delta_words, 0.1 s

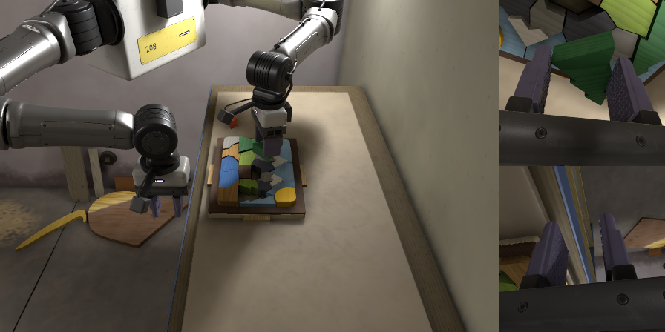R -160 568 612, 0 100 0, -100 0 1, 32. L 39 545 794, 0 100 0, -25 0 97, 52. Base. Camera 653, 0 61 79, 100 0 0

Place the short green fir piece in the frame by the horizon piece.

R left 11 down 1 near 12 tipaway 0 L left 25 down 2 near 56 cw 24 close 6 B500500500
